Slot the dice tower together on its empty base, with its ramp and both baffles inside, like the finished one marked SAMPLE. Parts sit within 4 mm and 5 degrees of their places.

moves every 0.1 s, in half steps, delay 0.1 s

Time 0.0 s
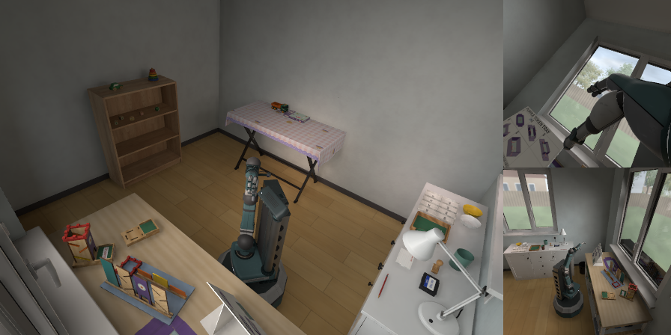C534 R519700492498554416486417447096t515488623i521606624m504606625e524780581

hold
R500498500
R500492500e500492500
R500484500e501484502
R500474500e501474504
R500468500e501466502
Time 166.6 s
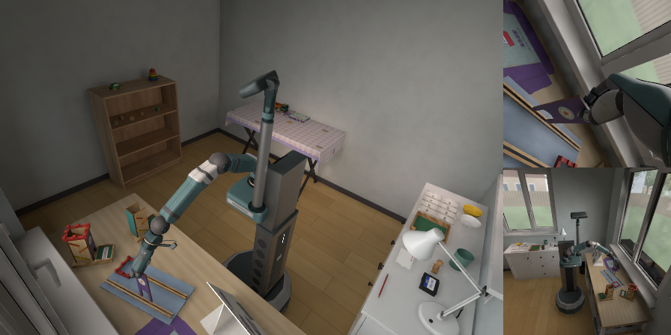C534 R407760429477597510457499410001t516538624i521554625m505554625e481665507

R532452601498508501500
R539448612498508501500
R540450609501508502500
R533460586500506500500
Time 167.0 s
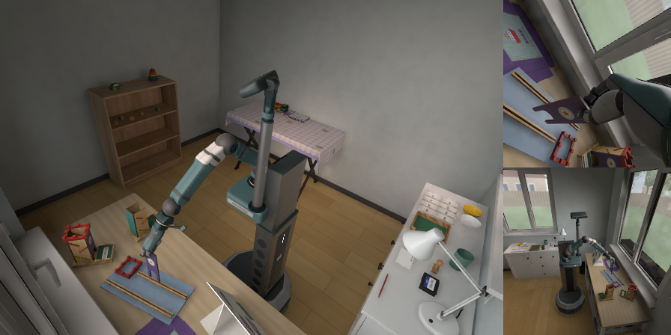C534 R414750450476596510452497412001t516538624i521554625m505554625e489646520

R522474560502504499500
R510488530502502499500
hold
R499498503
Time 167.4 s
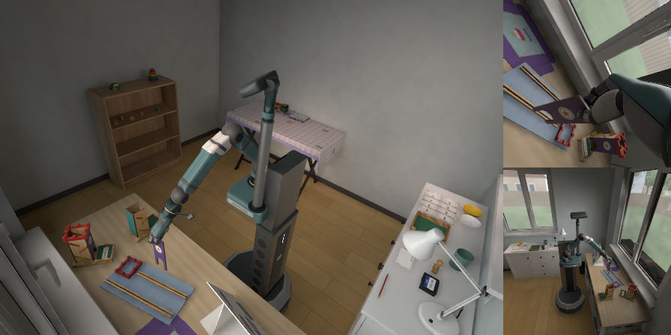C534 R417747458476596511451497413001t516538624i521554625m505554625e492641525

hold
Rt500515495 B501500500
B506500500
B516500500
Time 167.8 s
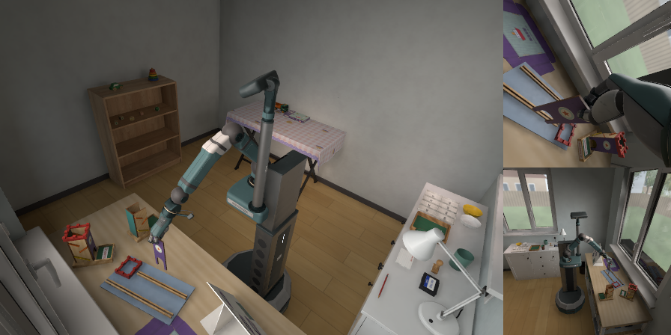C534 R417746459476596511451498413001t515538624i521554625m505554625e492641526

B528500500
B540500500
B550500500
Rm500493496 B558500501
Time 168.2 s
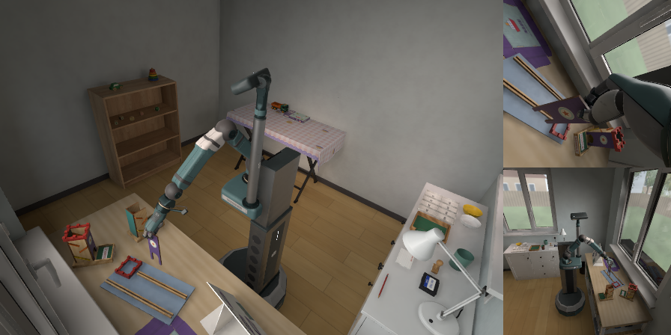C534 R405746468476596511451498413001t515538624i521554625m505554625e480641536

B563500501
B567500500
B569500500
B569500500
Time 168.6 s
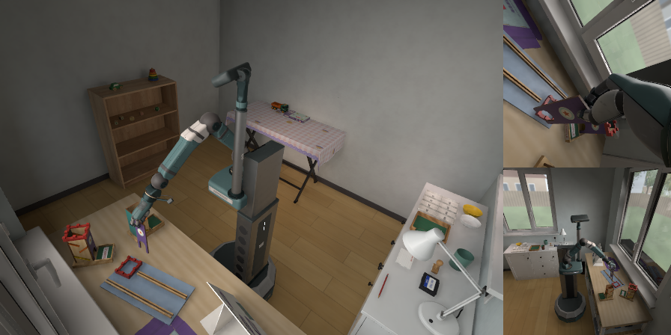C534 R384746486476596511451498413001t515538624i521554625m505554625e459641553

B566500501
B561500500
B554500500
B545500500
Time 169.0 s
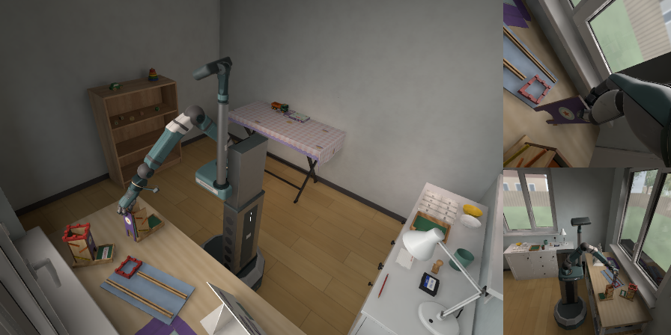C534 R364746502476596511451498413001t515538624i521554625m505554625e440641569

B534500500
B523500500
B511500500
hold
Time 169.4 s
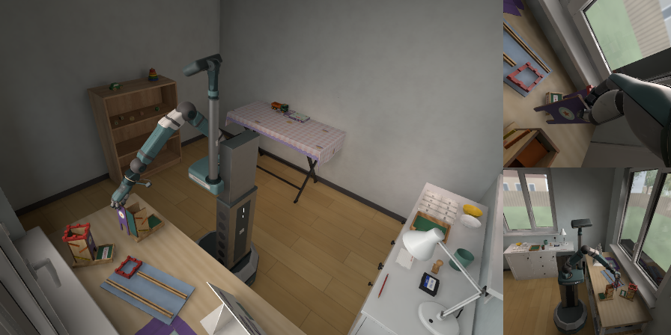C534 R356746509476596511451498413001t515538624i521554625m505554625e432641576

hold
hold
hold
R519500494497500499500
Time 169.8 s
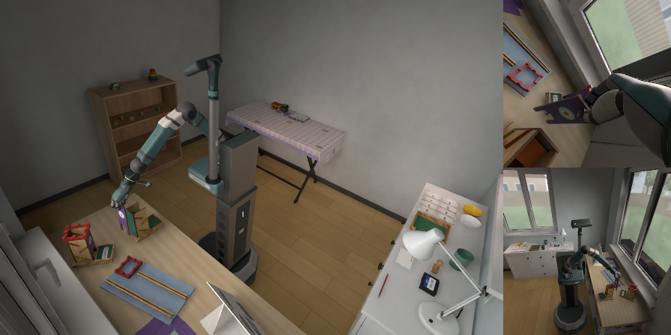C534 R356746509476596511451498413001t515538624i521554625m505554625e432641576

R545500488495500498500
R576500491491500495500
R600498501490502491500
R608496528493506488500
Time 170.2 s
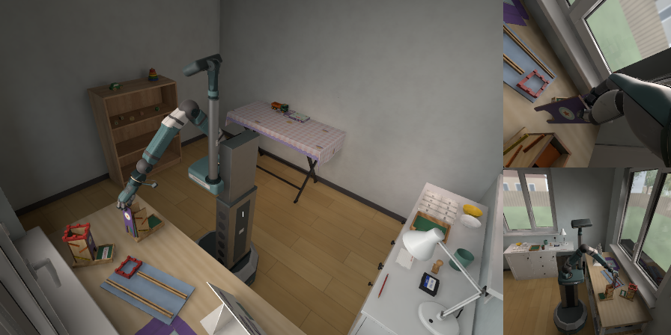C534 R370747507479598506450495413001t515538624i521554625m505554625e438636577

R605496557497508486500
R583500587501512487500
R557508609504512490500
R519524615508510499500
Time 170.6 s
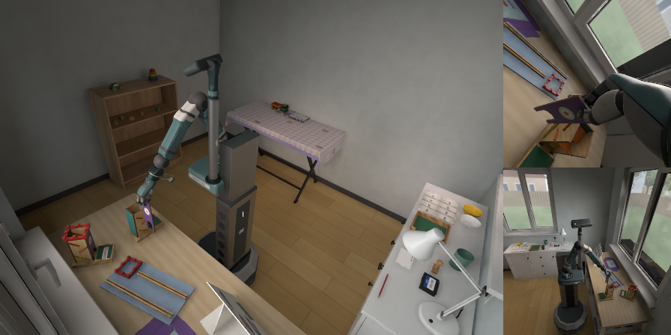C534 R388747524487599506444498417001t515538624i521554625m505553625e448628588

R484540610511506506500
R453554588510502513500
R439562561507500519500
R444556531504498516500
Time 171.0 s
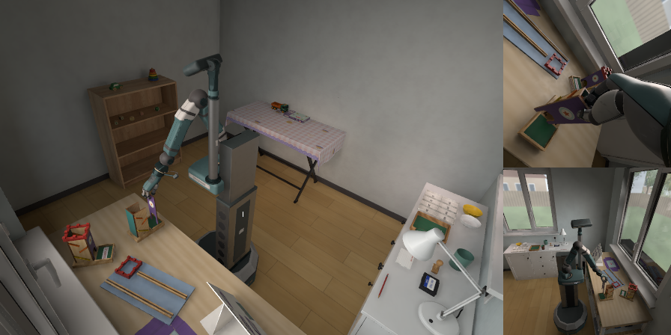C534 R381757541480597512442498419001t515538624i521554625m505553625e442630589

R456544509502498510500
R469534493
R480526489
R488516492
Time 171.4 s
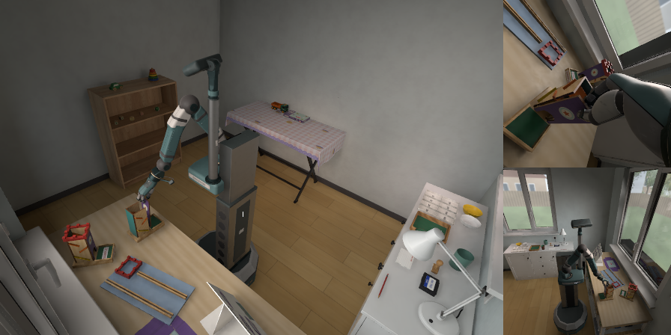C534 R374765541475596513443496418001t515538624i521554625m505553625e433636584

hold
R500500500
hold
hold
hold
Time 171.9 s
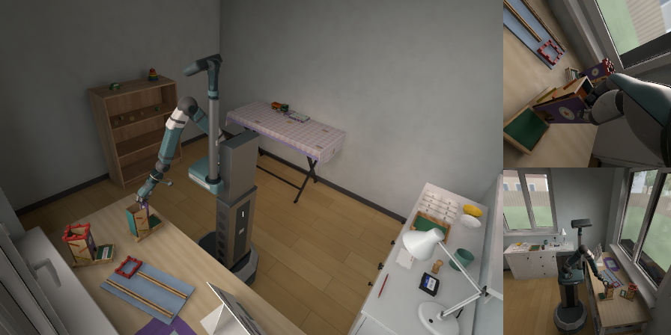C534 R373765541475596513443496418001t515538624i521554625m505553625e432637583

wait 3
R500500494
R502502488500498500500
R501504491
R501506497
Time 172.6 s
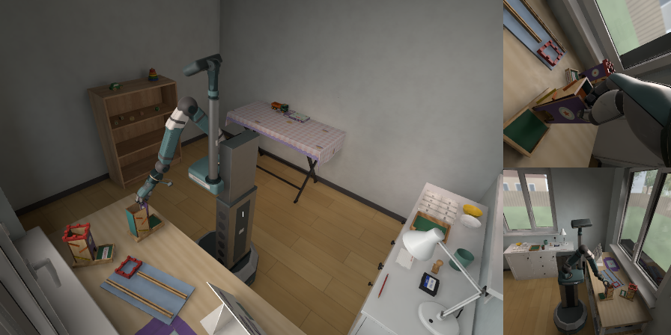C534 R373766539475596512443496418001t515538624i521554625m505553625e432637582

R500510500
R500514500
R500512500
hold
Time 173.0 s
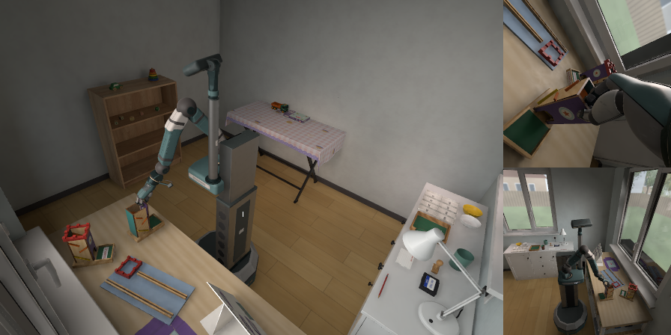C534 R373768539475596512444496418001t515538624i521554625m505553625e431638582

Rt500514494i500492497m500493496
hold
hold
R497506497
R493508494
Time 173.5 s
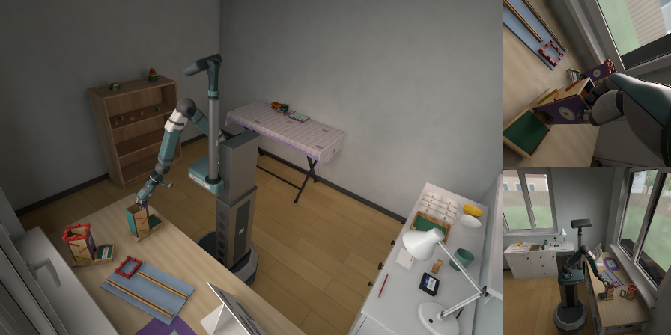C534 R373768539475596512444496418001t515538624i521554625m504553624e431638581

R490508491
R488510492
R491512495
R497518499
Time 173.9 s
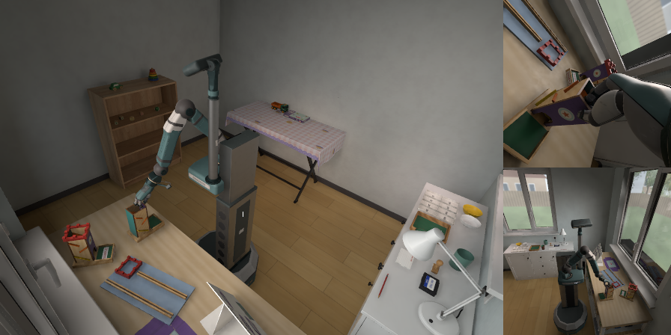C534 R371769537475596512444496418001t515538624i521554625m504553624e429640580

hold
hold
R500502500
R500498500t500511497i500495498m500495498
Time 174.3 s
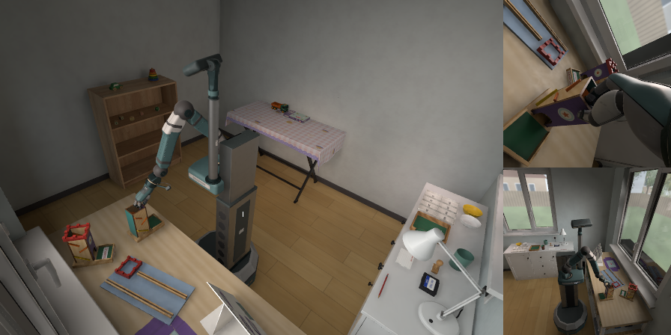C534 R371770537475596512444496418001t515538624i521554625m504553624e428641579

Rt500504499i500498499m500498499
Rt500499500i500501500m500501500
Rt500497500i500503500m500503500
Rt500495500i500505500m500505500
Rt500490500i500511500m500511500
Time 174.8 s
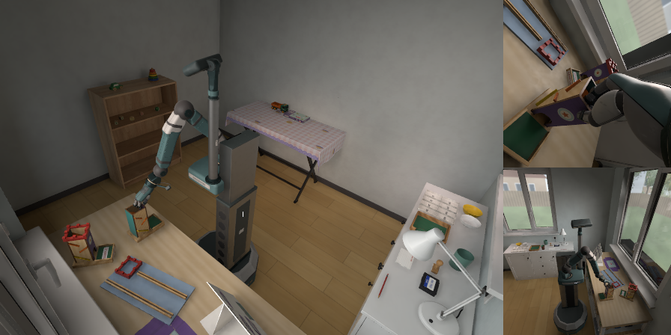C534 R371770537475596512444496418006t515535624i522556625m504556625e428641580

Rt500492500i500509500
Rt500495500
Rt500499500
hold
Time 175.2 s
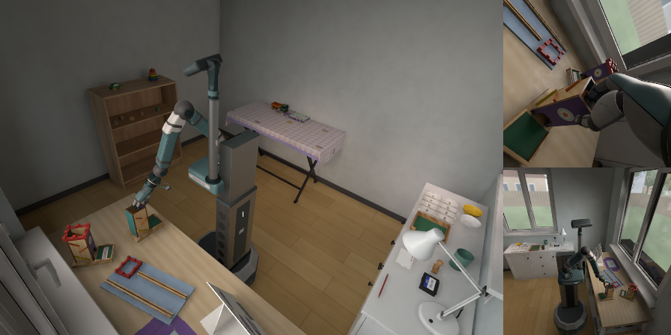C534 R371770537475596512444496418023t515527624i522565625m504565625e428641580

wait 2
R501498502
Rt500505500i500497500m500496500
R501500502
Rt500505500i500497500
Rt500504500i500497500m500496500
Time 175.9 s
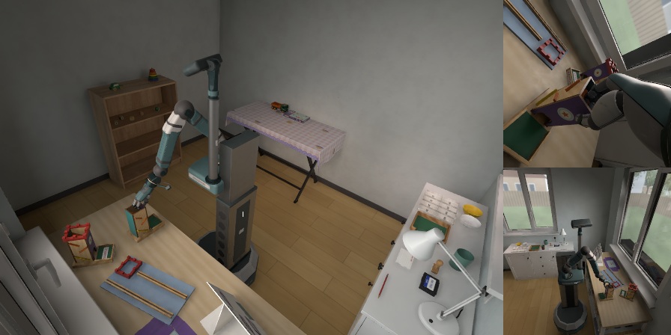C534 R371770537475596512443496418017t515531624i522563625m504563625e428641580

Rt500504500i500497500m500496500
Rt500504500i500496500m500496500
Rt500504500i500496500m500496500
Rt500504500i500496500m500496500
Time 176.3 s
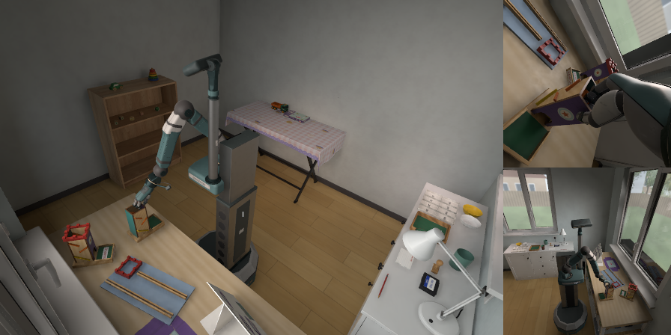C534 R371770537475596512443496418008t515536624i522560625m504558625e428641580

Rt500504500i500496500m500496500
Rt500499500i500496500m500496500
Ri500496500m500501500
Rt500505498i499499499m500499499
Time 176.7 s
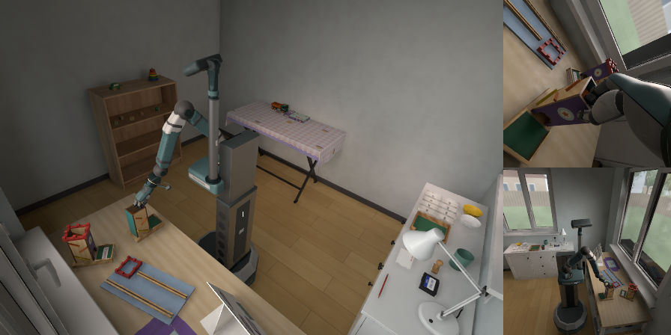C534 R371770537475596512443496418004t515536625i522556625m504555625e428641580

Rt501513496i499497498m500498498
Rt502518494i499493497m500495498
Ri499491497
hold
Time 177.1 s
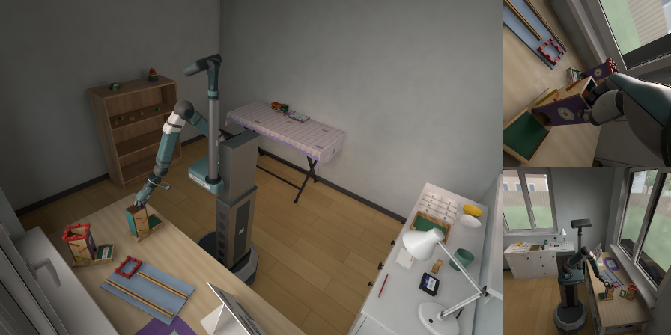C534 R371770537475596512443496418001t515539624i521555625m504555625e428641580

R501502502
R501508502
R501512502
hold
hold
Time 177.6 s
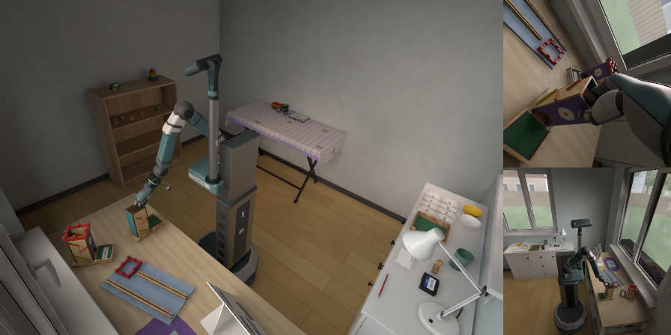C534 R371771538475596512443496418001t515539624i520555625m504555625e428641579

R502502499
R502498499t501511496i500494497m501496498
R500498500t500504499i500498499m500499499
Rt500499500i500501500m500501500
Rt500497500i500503500m500503500
Rt500495500i500505500m500505500
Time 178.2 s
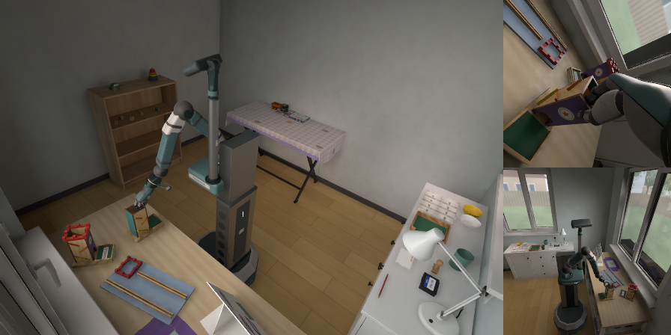C534 R371771537475596512443496418004t515537624i521557625m504556625e428641579

Rt500489500i500510500m500510500
Rt500491500i500508500
hold
hold
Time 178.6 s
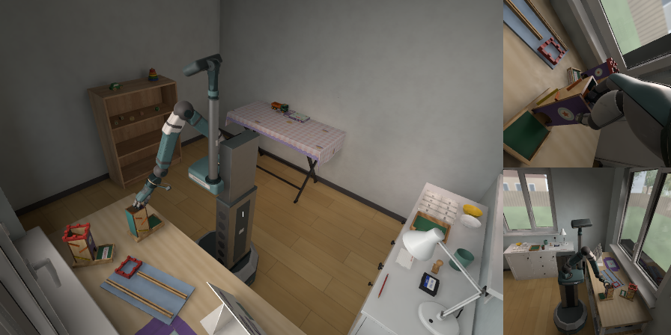C534 R371771537475596512443496418022t515528624i521566625m504565625e428641579

hold
hold
hold
R501476502
R500450496t500497500i500503500m500503500
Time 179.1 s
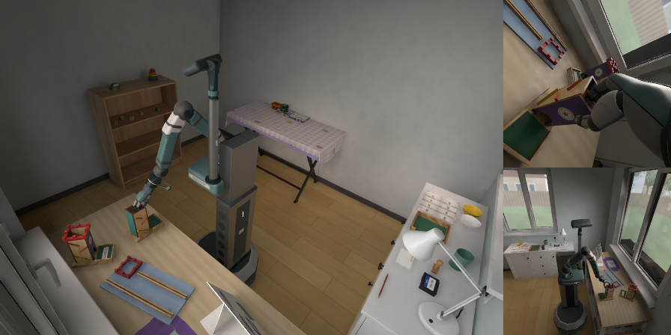C534 R371770537475596513443496418024t515527624i521566625m504566625e429640580

R497432471497498499500
R494430438495496498500
R490454400495492498500
R490486374494488496500
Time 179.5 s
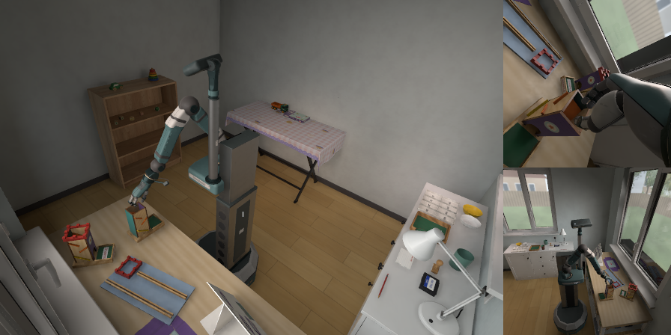C534 R370757526476597509446494416030t515524624i521569625m504569625e435636581

R493522365496488495500
R494548369498488494500
R497568376500488496500
R500578382500488496500
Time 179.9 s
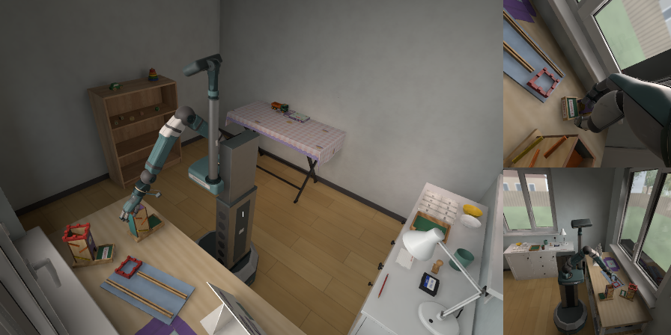C534 R368765499479598506453496412030t515524624i521569625m504569625e429648566

R499586386500488496500
R497592387501490497500
R496594389501490497500
R498592393499492498500
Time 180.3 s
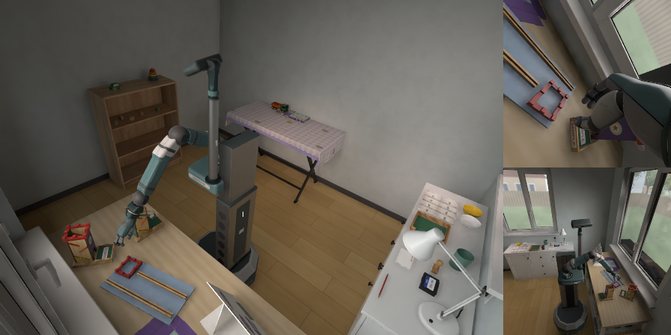C534 R367783476482598507460499408030t515524624i521569625m504569625e424670551

R498588399499494498500
R497584413497494499500
R497572445
R499558477
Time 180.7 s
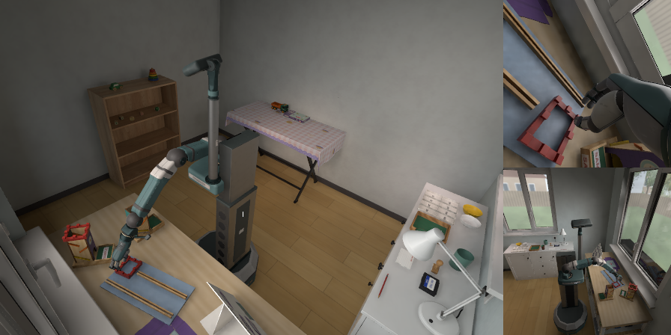C534 R366800459483598506463500407030t515524624i521569625m504569625e423695542

R500532496498500501500
R502512499
hold
hold
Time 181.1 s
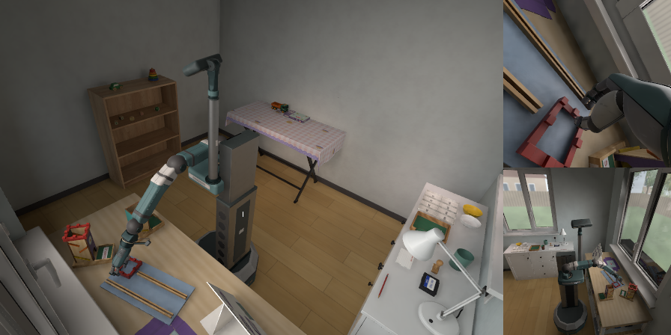C534 R367804458483598506463499407030t515524624i521569625m504569625e423699542

R500514500
R500530500
R500538500
R500534500
